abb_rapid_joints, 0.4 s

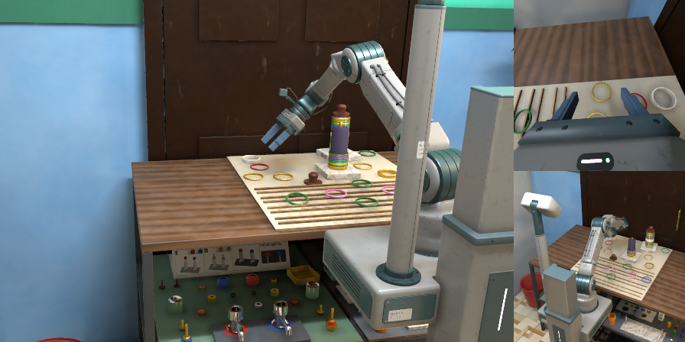R joints -13 51 -14 69 60 71 67, 694 220 125, -1 71 -71, 100 2 0, 80. Torso joints 444. Base. Camera -997 682 599, 92 -23 -31, -23 -97 3
MoveAbsJ [-13.1,51.4,-13.7,69.4,60.5,71.3,66.6], vmax, fine, tool0;
g_MoveTo 79.6;
Set_torso [444.2];
Set_base [0.0,0.0,0.0];

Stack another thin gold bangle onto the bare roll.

MoveAbsJ [-15.8,56.3,-11.5,68.5,62.4,65.4,65.7], vmax, fine, tool0;
